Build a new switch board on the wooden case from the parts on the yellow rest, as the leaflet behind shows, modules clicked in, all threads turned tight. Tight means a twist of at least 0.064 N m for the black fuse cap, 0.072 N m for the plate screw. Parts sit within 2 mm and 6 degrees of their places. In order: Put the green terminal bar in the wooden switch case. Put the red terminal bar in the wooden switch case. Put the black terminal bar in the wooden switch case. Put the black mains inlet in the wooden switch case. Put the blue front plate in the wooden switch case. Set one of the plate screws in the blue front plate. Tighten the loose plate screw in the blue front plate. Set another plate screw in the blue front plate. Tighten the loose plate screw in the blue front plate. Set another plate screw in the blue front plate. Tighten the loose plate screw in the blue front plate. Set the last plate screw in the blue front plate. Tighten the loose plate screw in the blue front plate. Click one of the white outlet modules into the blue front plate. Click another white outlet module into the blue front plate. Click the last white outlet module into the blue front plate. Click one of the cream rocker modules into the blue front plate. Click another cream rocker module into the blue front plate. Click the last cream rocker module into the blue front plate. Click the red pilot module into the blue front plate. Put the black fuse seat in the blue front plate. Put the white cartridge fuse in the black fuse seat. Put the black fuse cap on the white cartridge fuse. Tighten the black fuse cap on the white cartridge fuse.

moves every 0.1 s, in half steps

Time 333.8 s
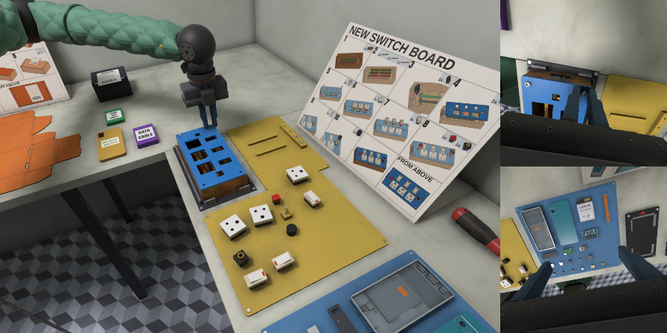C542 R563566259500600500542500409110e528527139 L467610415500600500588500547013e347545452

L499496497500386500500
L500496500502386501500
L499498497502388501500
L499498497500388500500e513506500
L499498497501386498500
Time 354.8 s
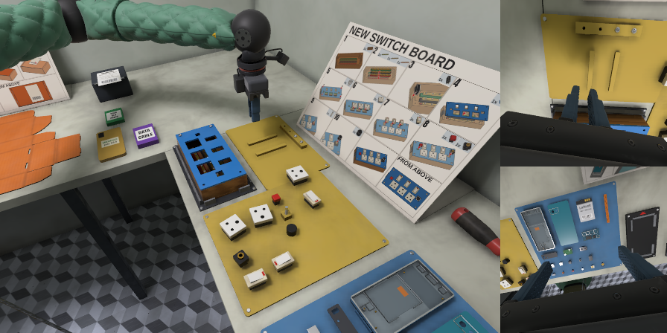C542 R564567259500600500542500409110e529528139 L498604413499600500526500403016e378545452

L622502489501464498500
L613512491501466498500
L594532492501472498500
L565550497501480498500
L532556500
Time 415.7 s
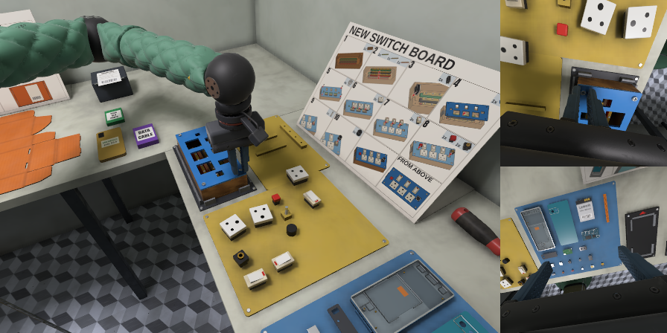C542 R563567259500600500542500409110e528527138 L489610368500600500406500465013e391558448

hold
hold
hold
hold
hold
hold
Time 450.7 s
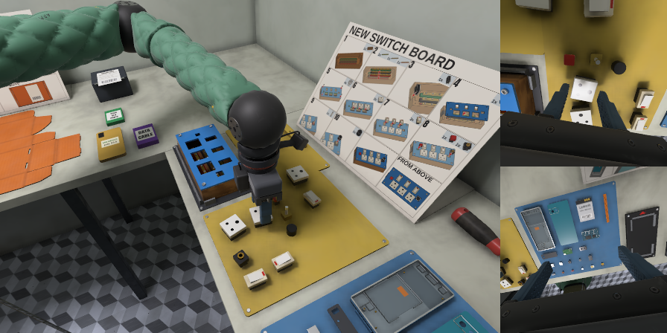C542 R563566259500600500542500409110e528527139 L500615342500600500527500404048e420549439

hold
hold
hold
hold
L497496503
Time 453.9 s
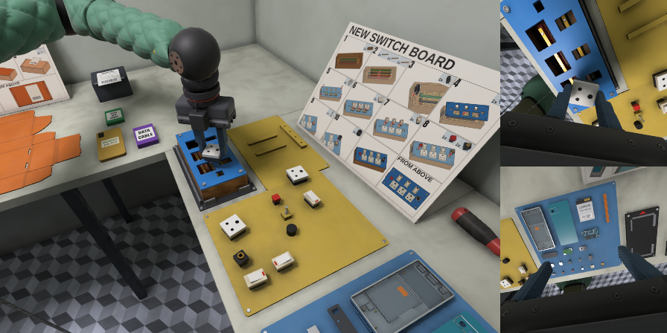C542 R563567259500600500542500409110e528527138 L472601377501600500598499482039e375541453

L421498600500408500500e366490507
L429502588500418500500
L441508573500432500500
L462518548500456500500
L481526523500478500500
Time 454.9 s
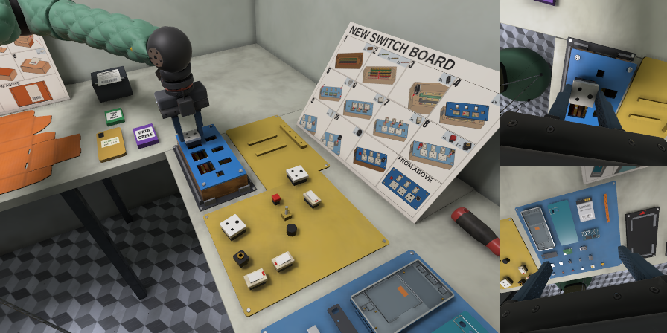C542 R563566259500600500542500409110e529528139 L457605397500600500591500542039e344539453

L499500497
L501504496
L501506496
L499508497
L498508499
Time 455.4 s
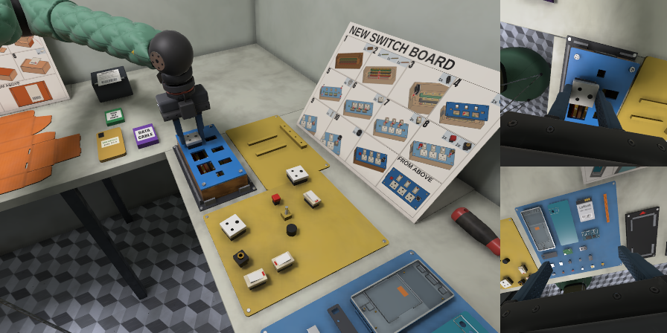C542 R563566259500600500542500409110e528528139 L458607396500600500591500542039e345540453

L498508499
L499508497
L499508497
L498510499
L498510499
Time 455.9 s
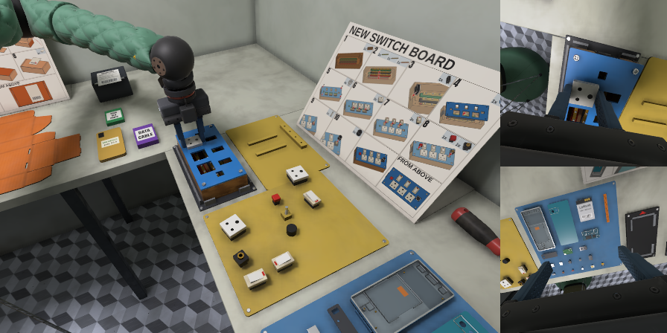C542 R563566259500600500542500409110e528528139 L458610396500600500591500542039e345541453

L498512499
L498516499
L498520499
L500498500
L498498499
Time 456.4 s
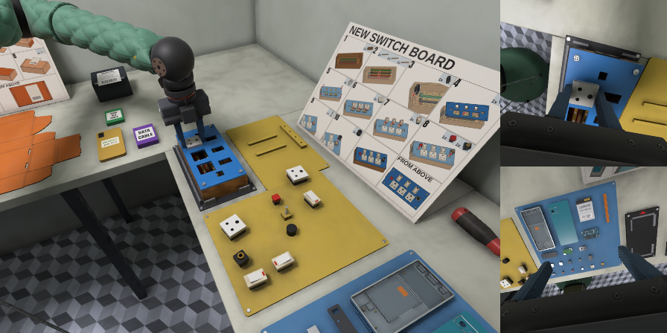C542 R563567259500600500542500409110e529528139 L458610396500600500591500542039e346541453

hold
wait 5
L498496499
hold
hold
hold
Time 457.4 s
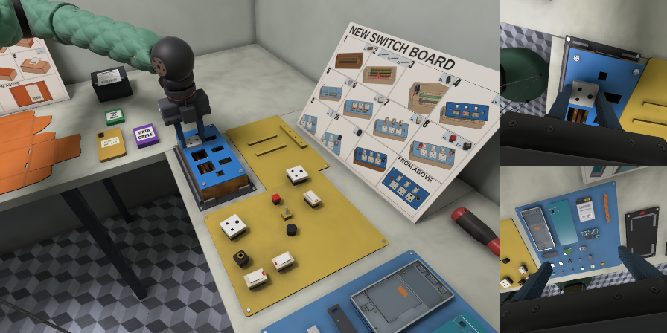C542 R563566259500600500542500409110e528528139 L458610396500600500591500542039e345541452

hold
L499496497500500500510
L499496497500500500506
hold
hold
L501486498
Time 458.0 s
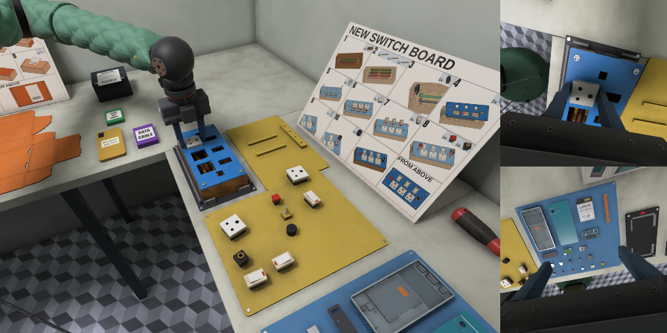C542 R563566259500600500542500409110e528528139 L458610396500600500591500542045e345541453

L503468497
L525460488
L562464473500502500500
L596476461500502500503
L613488454500502500500e644514499
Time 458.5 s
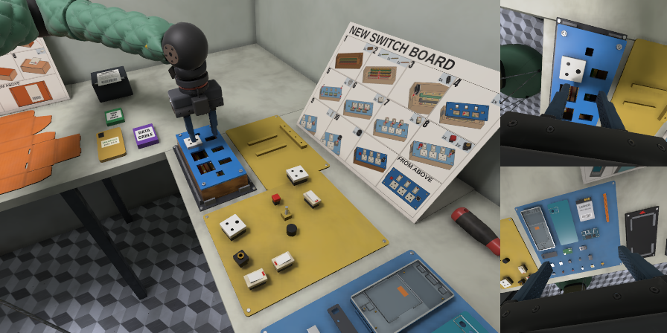C542 R563566259500600500542500409110e528528139 L469603392500600500591500541045e360542453

L613494454500502500500e645508491
L613494454500504500500e644514482
L614496453e639516476
L614498453501502498500e638512469
L614502453501502498500
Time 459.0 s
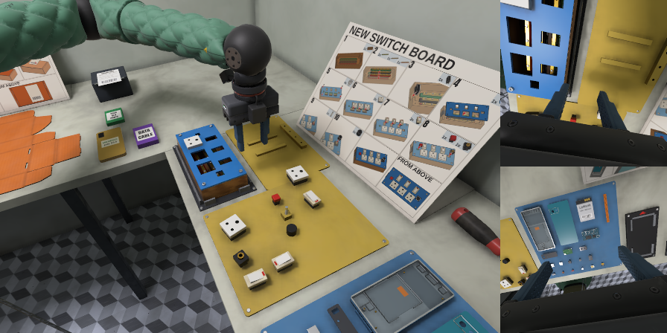C542 R563567259500600500542500409110e528528138 L500603380499600500592501539048e394544449

L608506457501504498500
L593520462
L571538472
L542548483
L517548495
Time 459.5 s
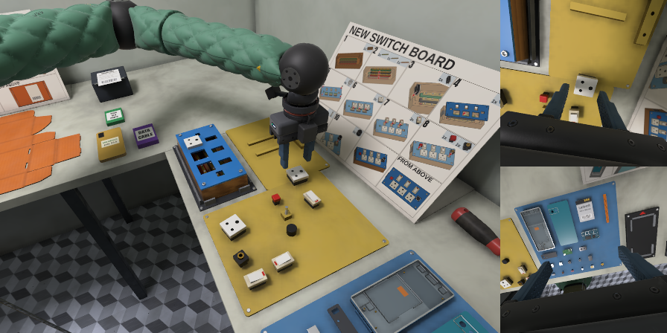C542 R564567259500600500542500409110e528528138 L522610371499600500593501537048e416549441

L502536501
L497516501
L498502499
hold
hold
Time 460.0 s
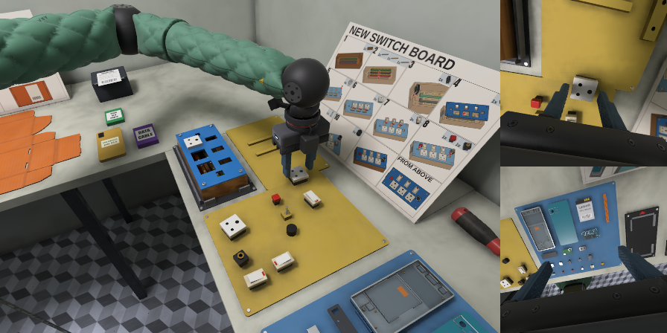C542 R563567259500600500542500409110e528528138 L522615371500600500593500537048e417551440

L497500501
L497504501
L497512501
L497514501
L497510501
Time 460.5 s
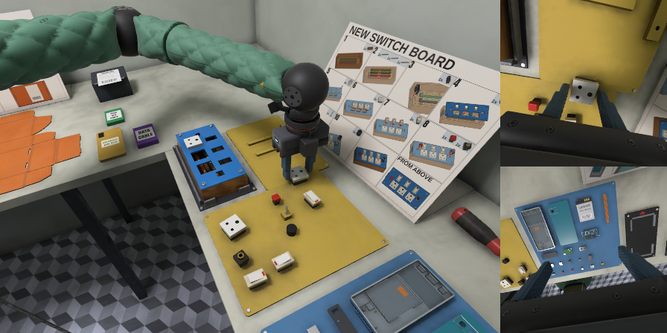C542 R563567259500600500542500409110e528528138 L522617371500600500593500537048e417552440

L497502501500500500460
L497498501500500500460
L497496501500500500460
hold
L498498499500500500490
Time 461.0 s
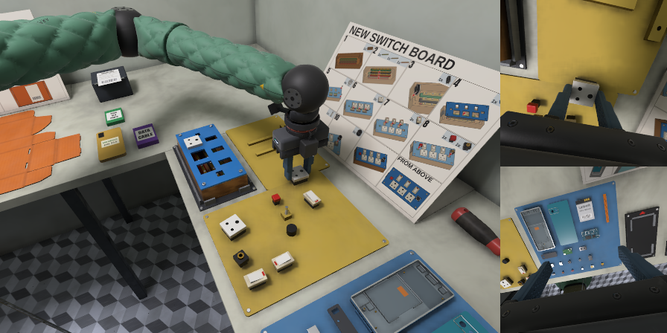C542 R564567259500600500542500409110e528528138 L522618371500600500593500537039e417552440

L498498499500500500490
L497494501500500500490
L497478501
L494456500
L484434503
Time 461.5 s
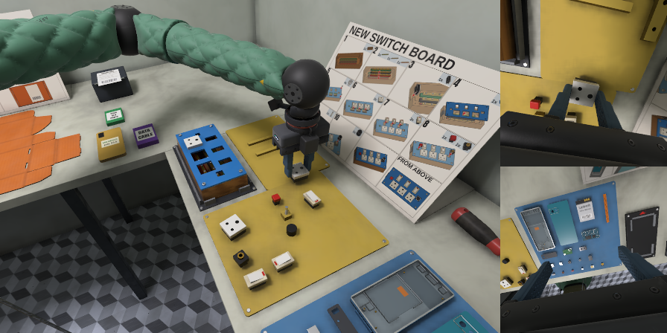C542 R564567259500600500542500409110e528528138 L522614371500600500593500537039e417551440

L470424507e483466513
L442430514500498500500
L415442519
L394468525500498500500
L383486527499496502500
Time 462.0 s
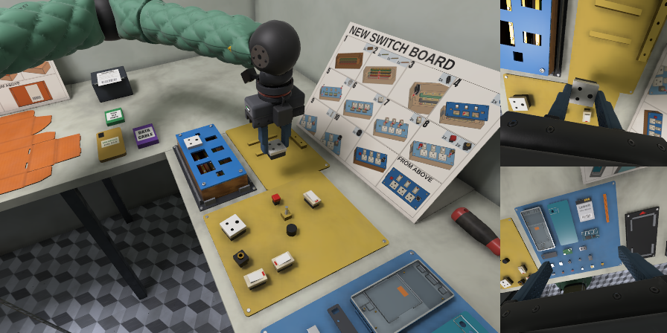C542 R563566259500600500542500409110e528528138 L506599375501600501592499538039e402543447

L378498528
L381498526499498502500
L381500527500498500500e387488520
L383502525500496500500
L395506523
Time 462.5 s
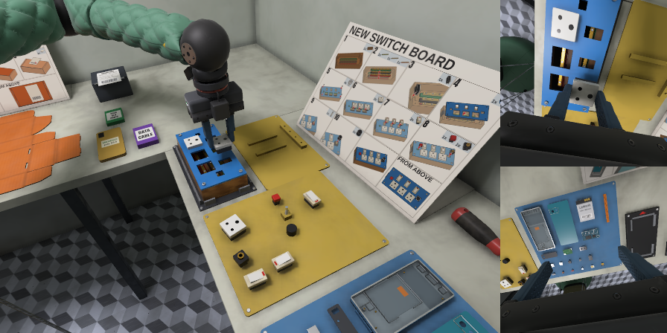C542 R563566259500600500542500409110e528528138 L476599382501600501591499541039e371541453

L416514517499498502500
L447526511
L475532506
L491520501
L498506499
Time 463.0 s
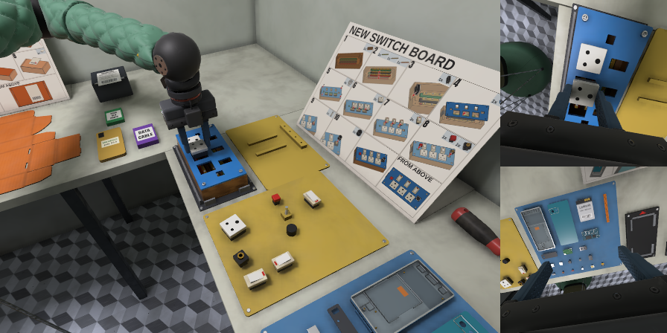C542 R563567259500600500542500409110e528528139 L463605384500600500591500542039e358542453

hold
hold
hold
hold
L499498497
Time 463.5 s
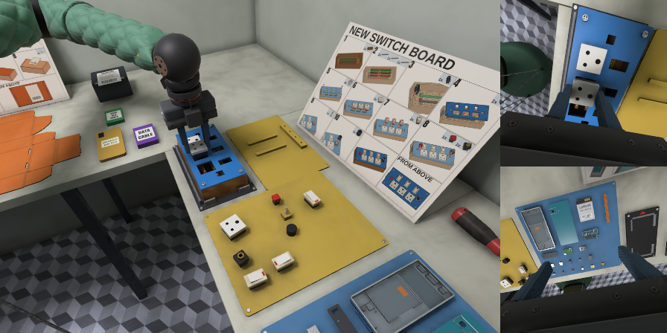C542 R563566259500600500542500409110e528528139 L463605384500600500591500542039e358542453

L499498496
hold
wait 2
L498498499
L500502500
L499504502
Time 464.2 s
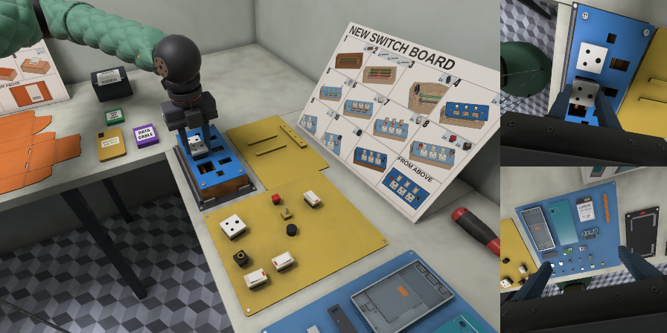C542 R563566259500600500542500409110e528528139 L463606384500600500591500542039e358542453

L498506499
L498508499
L498510499
L498510499
L499508497
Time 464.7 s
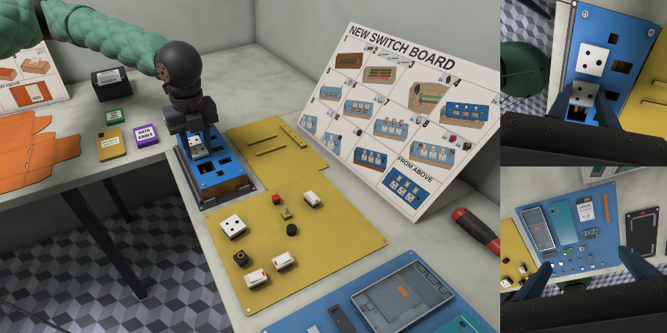C542 R563566259500600500542500409110e528528139 L463609384500600500591500542039e358543453

L499508497
L498510499
L498510499
L498514499
L498518499
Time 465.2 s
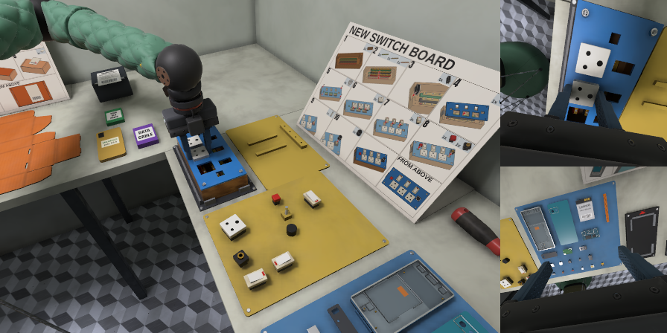C542 R563566259500600500542500409110e528528139 L463610384500600500591500542039e358544453

L498522499
L500498500
hold
hold
hold
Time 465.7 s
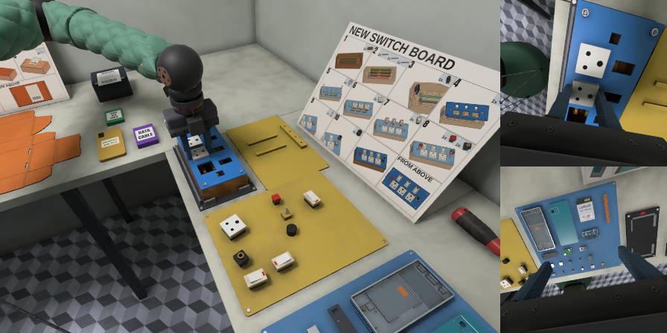C542 R564567259500600500542500409110e529528139 L463610384500600500591500542039e359544453

hold
hold
L498496499
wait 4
L498496499500500500510
L498496499500500500506
hold
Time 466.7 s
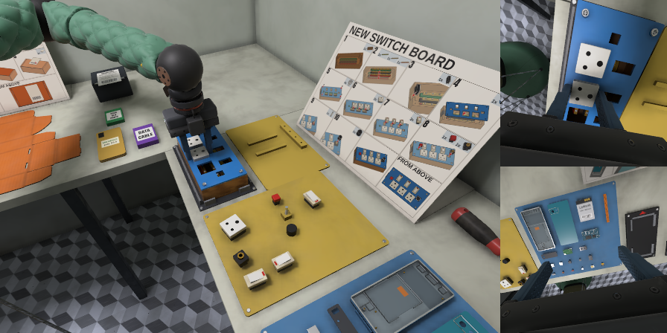C542 R563566259500600500542500409110e528528139 L463610384500600500591500542049e358544453

L498496499
hold
hold
L499488496
L500470494
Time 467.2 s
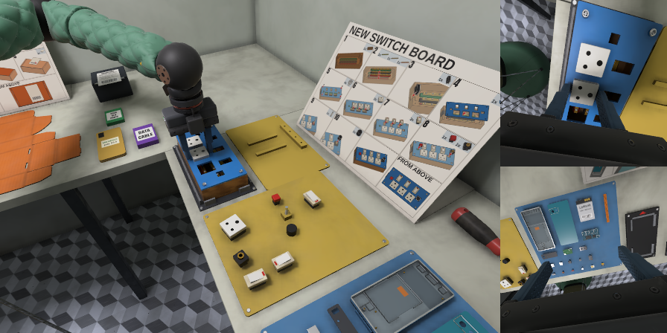C542 R563566259500600500542500409110e528528139 L463609384500600500591500542045e358544453

L511460474500496500500
L525464441500492500500
L540476410500490500503e609510495
L547486394500488500500e631514488
L549494388500488500500e641518479
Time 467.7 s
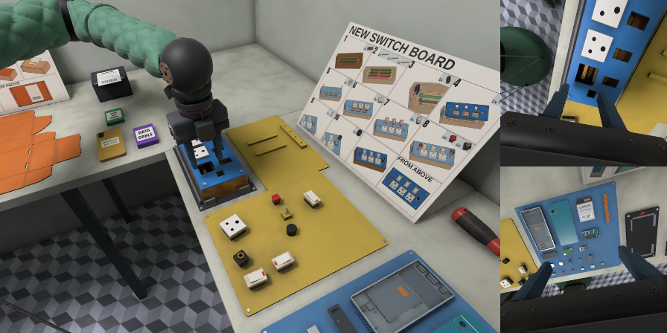C542 R564567259500600500542500409110e528528139 L472602365500600500587500549048e378545452

L548498385500488500500e641522472
L547502387498488499500e638526463
L545508393498488499500e632528455
L538522409501488498500e610530458
L527538433501492498500
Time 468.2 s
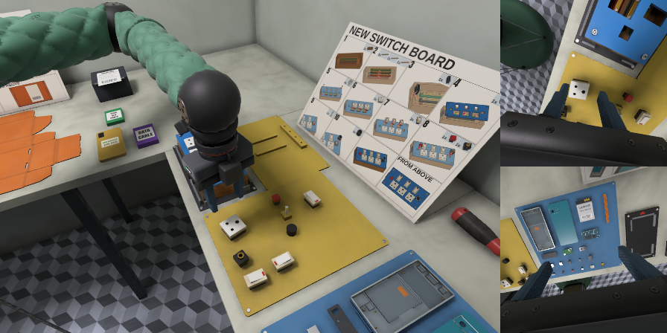C542 R564567259500600500542500409110e528528139 L483605341500600500582500558048e411550443

L516548459498496499500
L507548481498498499500
L499536496
hold
hold
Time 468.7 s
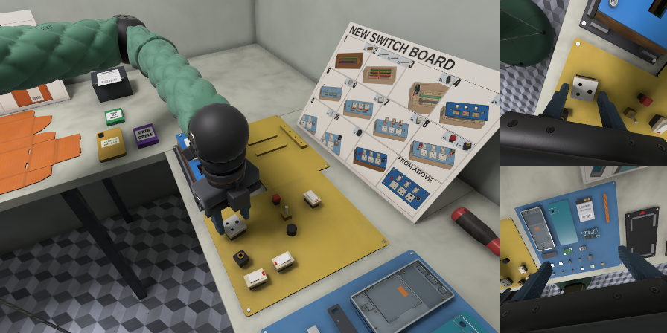C542 R563566259500600500542500409110e528528139 L486615335500600500581500559048e416557440

hold
hold
L497498501
L497498503
hold
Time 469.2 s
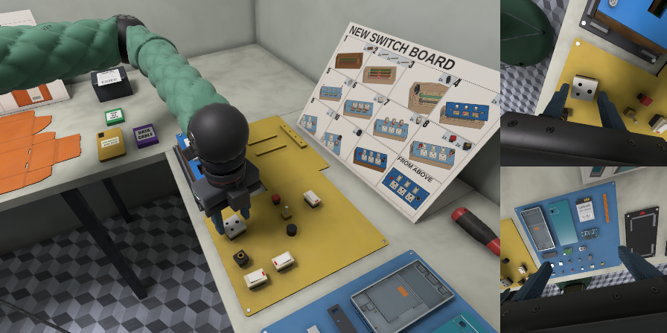C542 R564567259500600500542500409110e528528138 L486615335500600500581500559048e416557440

L497498503
hold
hold
L498500499
L498504499
L496512501
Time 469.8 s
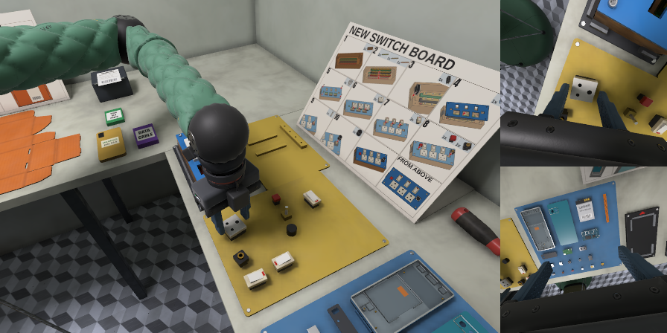C542 R564567259500600500542500409110e528528138 L486615335500600500581500559048e416557440

L496516501
L497510501
L498502499500500500460
L498498499500500500460
L497496501500500500460
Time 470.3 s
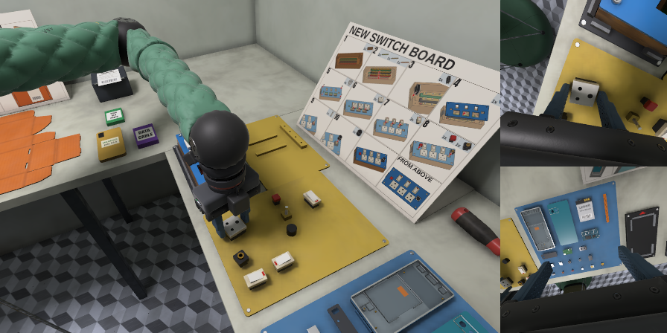C542 R564567259500600500542500409110e528528139 L486618335500600500581500559046e416558439

L497496501501500498461
L497494501
L497476501500500500500
L497454503
L490430516500502500500
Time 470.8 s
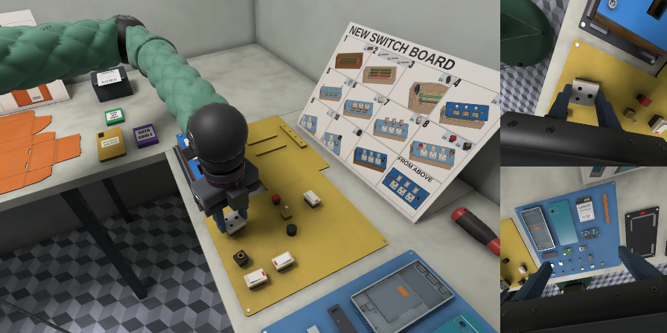C542 R564567259500600500542500409110e528528139 L486613335500600500581500559039e416556440

L482420534500504500500e472452520
L470430564500510500500
L456450591500514500500
L447476611500516500500
L447490615500518500500
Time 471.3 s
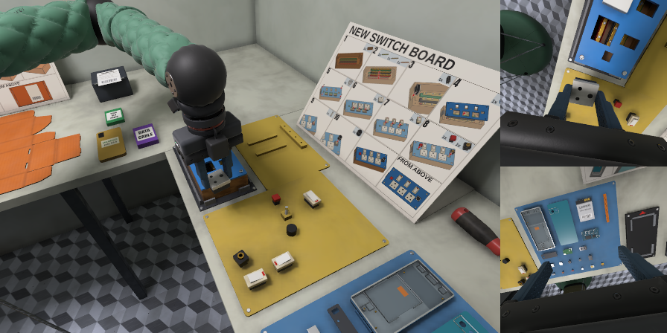C542 R563566259500600500542500409110e528528139 L477599353501600500586499551039e395546449

L450504608499516502500e380486524
L459514589500514500500e399486516
L475526555502508501500e442502508
L486532527502504501500e476510502
L496522507e498512499
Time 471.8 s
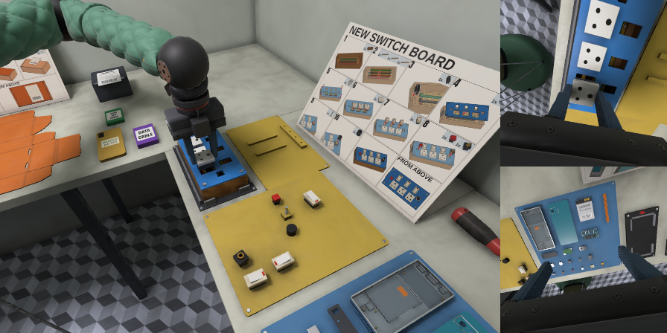C542 R563566259500600500542500409110e528528138 L469604372500600500591500542039e372544453

Le504508499
L498498499
hold
hold
L499500497
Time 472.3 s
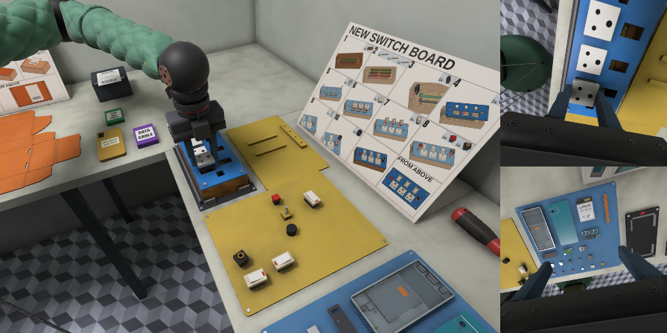C542 R563566259500600500542500409110e528528139 L469605373500600500591500542039e371545453

L499504497
L499506497
L499508497
L498510499
L498510499
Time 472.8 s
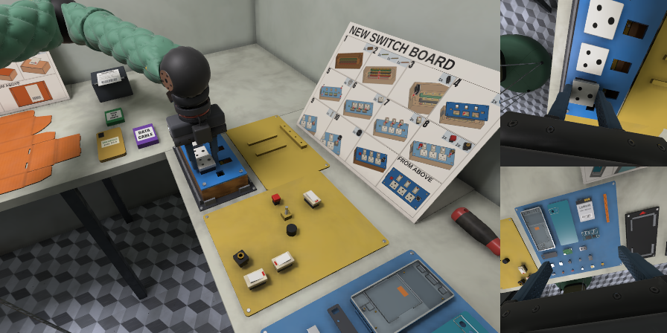C542 R563567259500600500542500409110e528528139 L469608372500600500591500542039e372546453

L498510499
L498510499
L498508499
L498508499
L498510499
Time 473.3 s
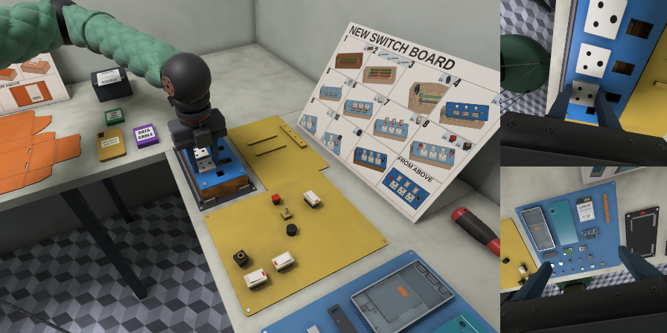C542 R563566259500600500542500409110e528528139 L469610372500600500591500542039e372547452

L498516499
L498520499
L498498499
hold
hold
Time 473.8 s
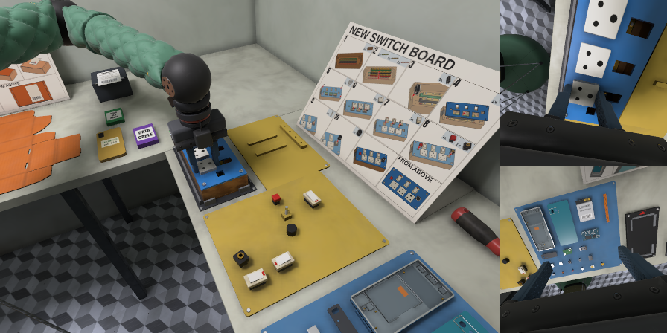C542 R564567259500600500542500409110e529528139 L469610372500600500591500542039e372547452

hold
hold
hold
L498496499
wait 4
L498496499500502500510
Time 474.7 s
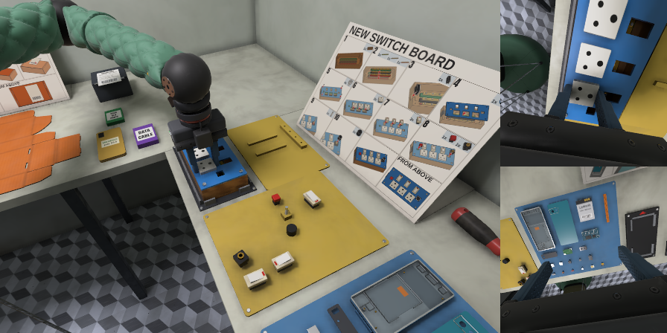C542 R563566259500600500542500409110e528528139 L469610372500600500591500542039e372547452

L498496499500502500506
L498496499500500500500
hold
L501486498
L506468496
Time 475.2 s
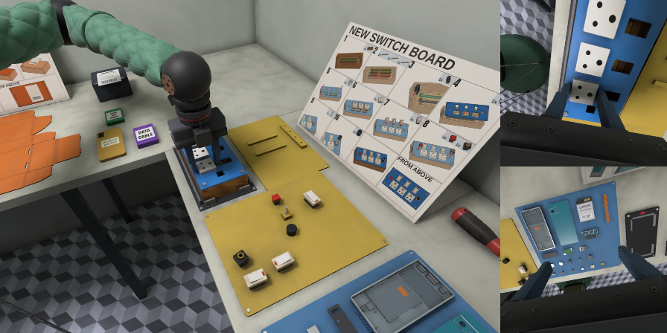C542 R563566259500600500542500409110e528528139 L469608372500600500591500542045e372547452

L532458488
L570466475500496500500
L602480463500494500485
L618490458500496500500e635508470
L626496455500496500500e637506465
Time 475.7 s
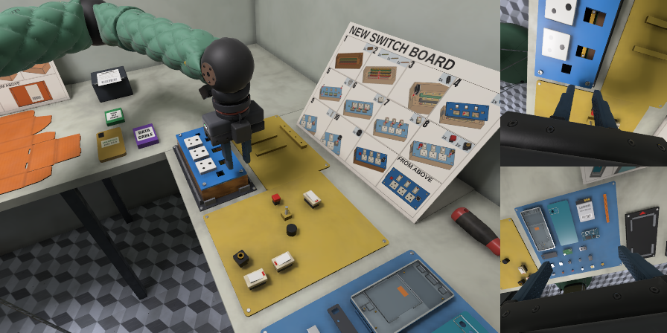C542 R564567259500600500542500409110e528528139 L489603366500600500590500545030e394547449

L623496456501494498500
L619498456501494498500
L619500456501496498500
L609514460501496498500
L584532470501496498500
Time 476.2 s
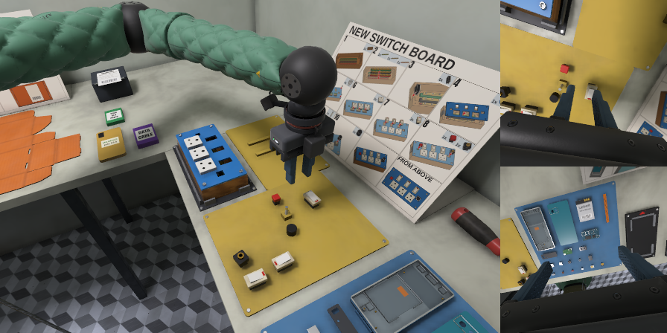C542 R564567259500600500542500409110e528528138 L522605354499600500587500549030e424549437

L555546483
L525548494499498497500
L506538500
hold
L497502501
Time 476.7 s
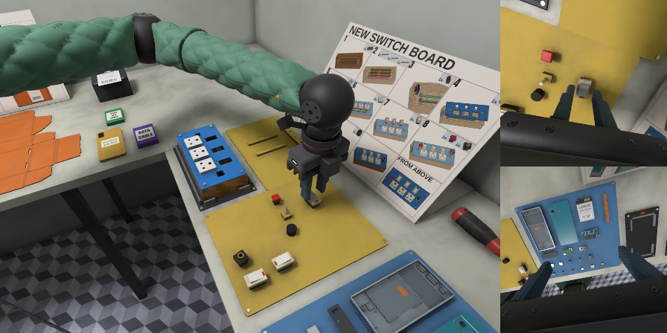C542 R563566259500600500542500409110e528528138 L528614352500600500587500550030e430554433

hold
L498498499
L498498499
L497502501
L496510501
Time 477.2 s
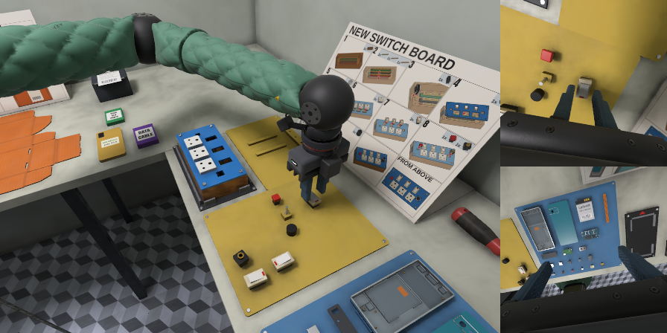C542 R564567259500600500542500409110e528528138 L528615352500600500587500550030e431555432

L496520501
L498520499
hold
L497500501500500500470
hold
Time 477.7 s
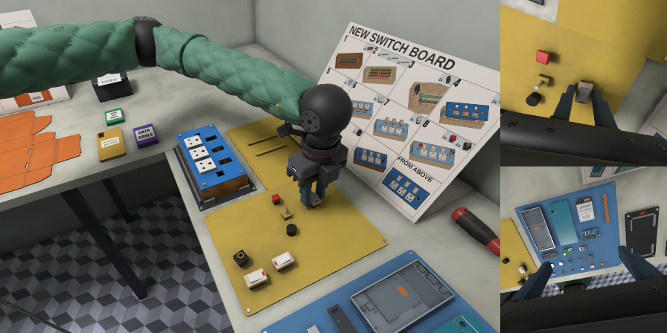C542 R564567259500600500542500409110e528528138 L528618352500600500587500550022e430556432

hold
hold
L497486501
L497466501
L492442506500494500500e503472503
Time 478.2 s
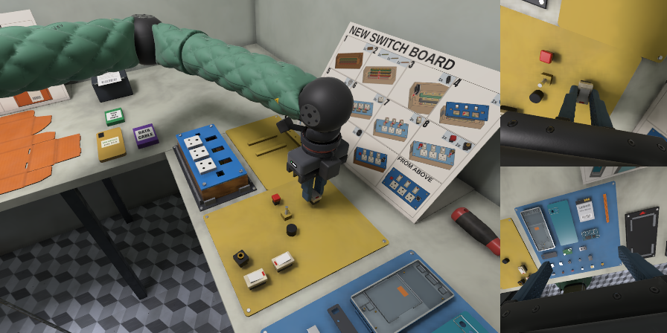C542 R564567259500600500542500409110e528528138 L528614352500600500587500550021e430555432

L480424514500486500500
L462422531500474500500
L436436550500458500500
L417458569500444500500
L408482576500436500500
